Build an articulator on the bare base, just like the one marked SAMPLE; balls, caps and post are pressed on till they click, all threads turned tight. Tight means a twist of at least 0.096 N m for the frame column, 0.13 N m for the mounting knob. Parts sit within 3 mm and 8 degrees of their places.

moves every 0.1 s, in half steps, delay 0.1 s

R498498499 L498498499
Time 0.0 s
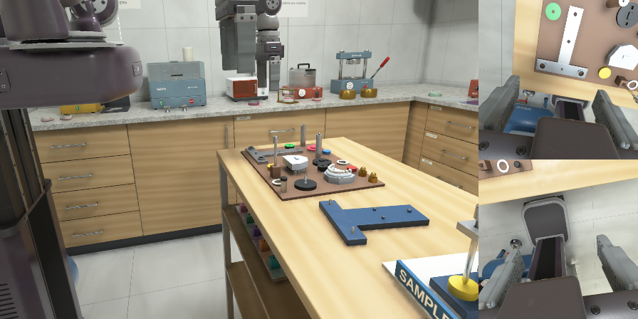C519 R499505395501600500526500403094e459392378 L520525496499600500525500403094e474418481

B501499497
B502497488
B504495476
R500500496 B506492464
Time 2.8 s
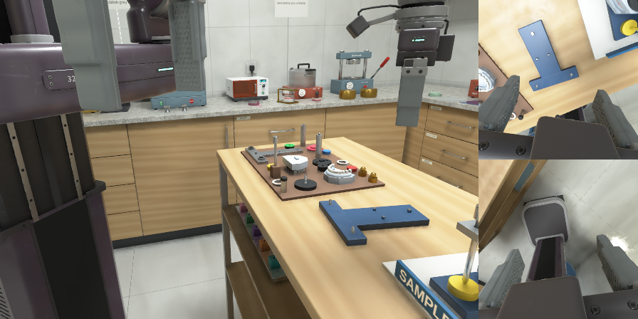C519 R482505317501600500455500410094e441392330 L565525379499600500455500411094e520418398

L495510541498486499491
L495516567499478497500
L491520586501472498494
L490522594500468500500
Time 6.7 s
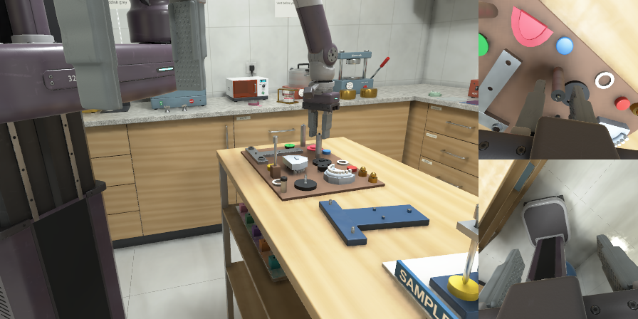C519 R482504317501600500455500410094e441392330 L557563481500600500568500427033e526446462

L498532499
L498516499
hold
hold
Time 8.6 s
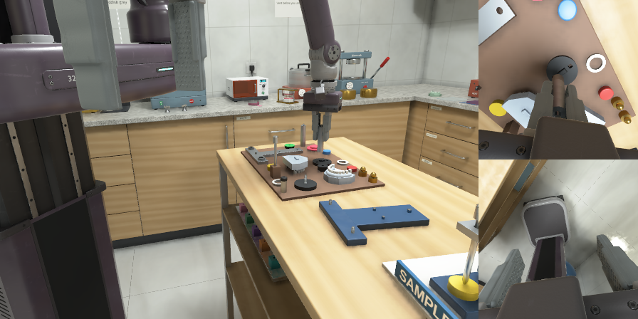C519 R482504317501600500455500411094e441392330 L554558466500600500589500455017e527438453

L488490442498464499500
L489490441498464499500
L489490441500464500500
L488492442500464500500
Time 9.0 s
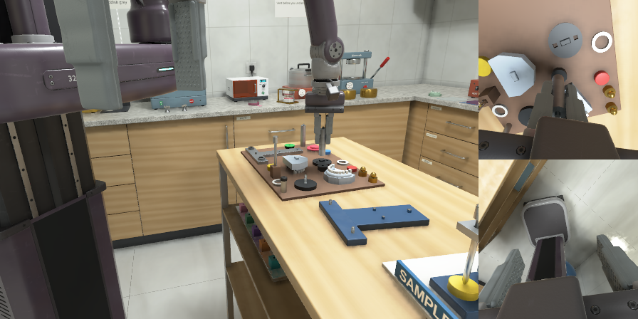C519 R482504317501600500455500410094e441392330 L553557455500600500598500478017e528435447

L488494442498464499500
L488494442498464499500
L488496442497464501500
L489496441498464499500
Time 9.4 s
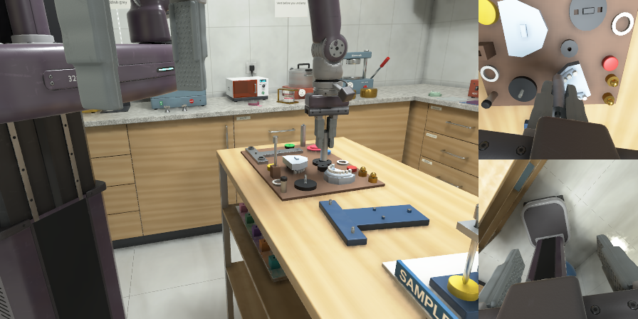C519 R482504317501600500455500410094e441392330 L550556440500600500600500510017e529432436

L488498442500464500500
L488500442500464500500
L488500442498464499500
L489502441498464499500
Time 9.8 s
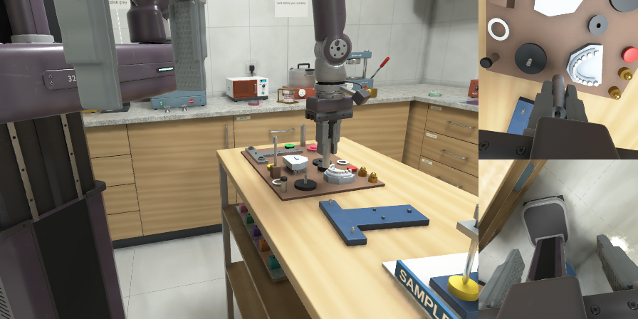C519 R482504317501600500455500410094e441392330 L548556428500600500593500537017e529431426

L488502442498464499500
L488504442497462501500
L488504442498462499500
L488504442500464500500
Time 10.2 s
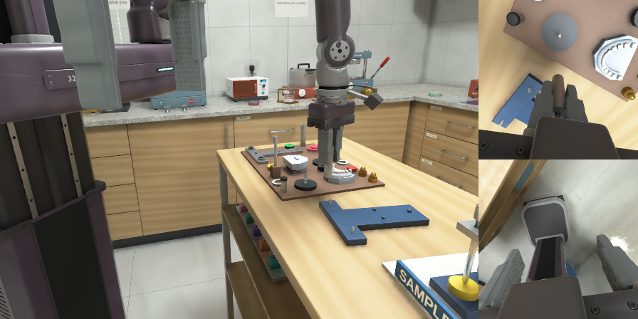C519 R482504317501600500455500410094e441392330 L546557415500600500579500561017e530432417

L490504443500466500500
L490504448498468499500
L491506461498476499500
L493508475500484500500
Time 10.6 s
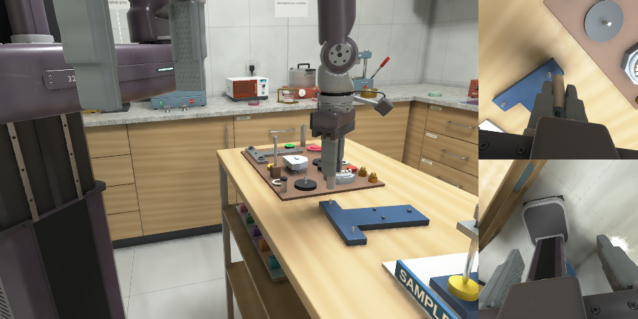C519 R482504317501600500455500410094e441392330 L544559404500600500563500578017e529433408

L497504488500490500500
L497500497
hold
hold
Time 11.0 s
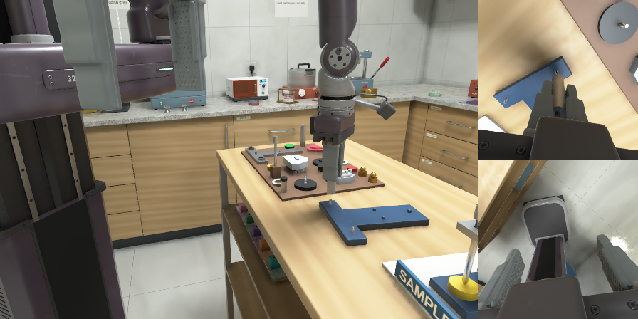C519 R482504317501600500455500410094e441392330 L544560403500600500559500580017e529434406

hold
hold
L499498502
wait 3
L498500499
L496506498
L497508497
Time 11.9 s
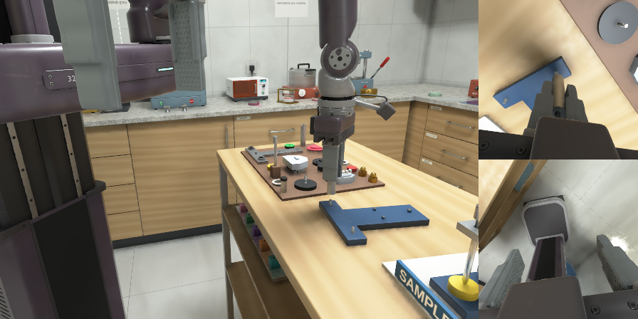C519 R482504317501600500455500410094e441392330 L544561403500600500559500580017e529435406

L499508497
L498508499
L497508501
L497508501
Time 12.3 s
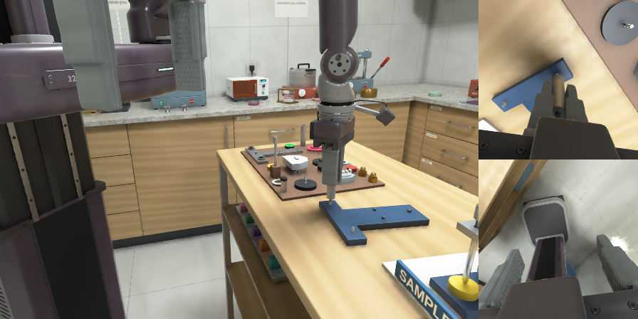C519 R482504317501600500455500410094e441392330 L544563403500600500559500580017e530437406

Re500502500 L498508499e512508498
L498506499
L497508501
L497508501
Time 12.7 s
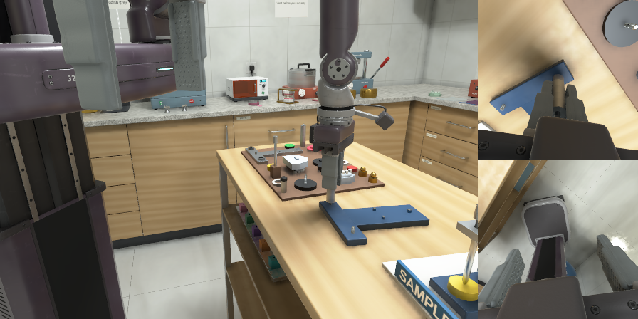C519 R482504317501600500455500410094e441392330 L544565402500600500560500580017e532439405

L498504499
L497498501
hold
hold
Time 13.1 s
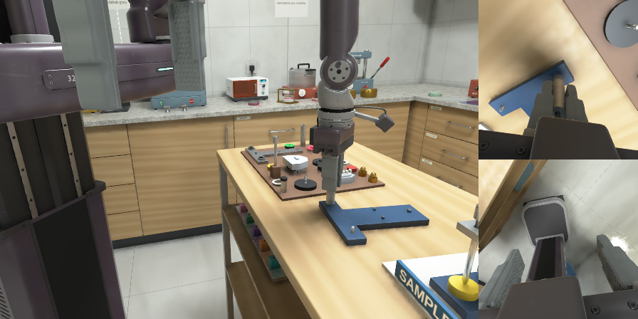C519 R482505317501600500455500410094e441392330 L544565402500600500559500580017e532439405

hold
hold
hold
L497498501500522500500
